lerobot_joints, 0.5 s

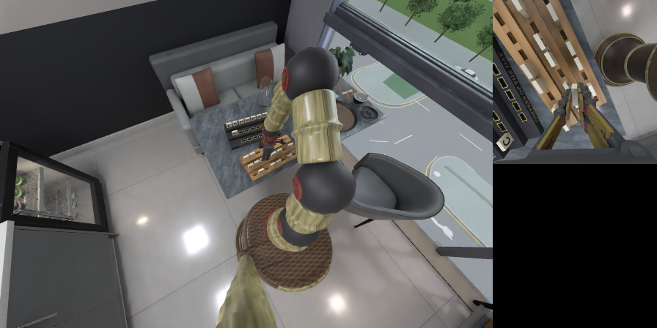R joints 12 14 42 106 -1 18 -87, 452 -88 126, 0 0 -100, -97 24 0, 11. Torso joints 255. Base. Camera 34 171 1017, 41 -14 -90, -31 -95 0
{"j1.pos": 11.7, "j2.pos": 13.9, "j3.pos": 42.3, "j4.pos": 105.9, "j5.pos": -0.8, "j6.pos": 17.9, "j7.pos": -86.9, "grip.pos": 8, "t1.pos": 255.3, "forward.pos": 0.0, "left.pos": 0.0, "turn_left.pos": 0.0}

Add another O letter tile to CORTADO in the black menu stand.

{"j1.pos": 6.5, "j2.pos": 20.2, "j3.pos": 35.1, "j4.pos": 93.9, "j5.pos": 0.1, "j6.pos": 30.8, "j7.pos": -19.9, "grip.pos": 6, "t1.pos": 255.2, "forward.pos": 0.0, "left.pos": 0.0, "turn_left.pos": 0.0}
